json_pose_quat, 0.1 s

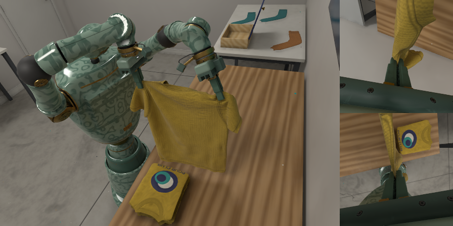R 395 -24 483, 14 -1 -99, 27 -96 5, 2. L 680 60 486, 52 -14 -84, -21 94 -29, 2. Base. Camera 966 -449 947, -54 52 -66, 76 63 -13
{"right": {"position": [0.395, -0.024, 0.483], "rotation": [0.017, 0.987, 0.140, 0.070], "gripper": 0.002}, "left": {"position": [0.680, 0.060, 0.486], "rotation": [0.258, -0.139, 0.949, -0.112], "gripper": 0.002}, "base": [0.000, 0.000, 0.000]}

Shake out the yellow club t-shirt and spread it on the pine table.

{"right": {"position": [0.387, -0.025, 0.466], "rotation": [0.018, 0.989, 0.137, 0.052], "gripper": 0.000}, "left": {"position": [0.672, 0.060, 0.469], "rotation": [0.224, -0.139, 0.953, -0.146], "gripper": 0.000}}
